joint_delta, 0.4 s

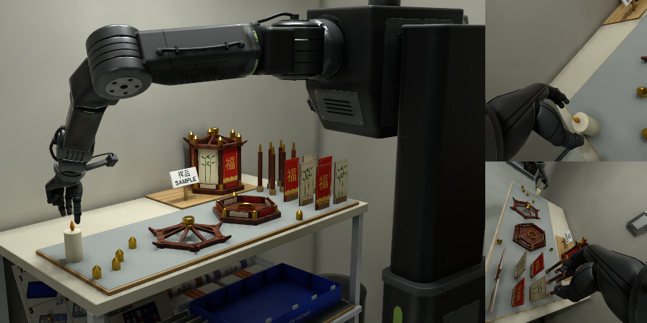R joints 104 65 -113 86 125 -54 -51, 545 -317 285, -1 0 -100, 51 86 0, 22, tips 13 22 105, 20 56 105, 5 56 105, -8 34 55, -18 33 50. L joints 91 79 -126 88 77 -19 20, 488 491 121, 0 0 -100, -100 0 0, 58, tips 13 -4 105, 20 -74 105, 5 -74 105, -8 -34 55, -18 -33 50. Torso joints 823. Base. Camera -704 883 507, 79 -57 -22, -58 -81 0

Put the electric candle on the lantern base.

R500500500500500500500499t500500499i500500500m500500500r500500501l500499500 L374447550434466571546501t500500500i500499500m500500500r500500499l500500501 B500500500
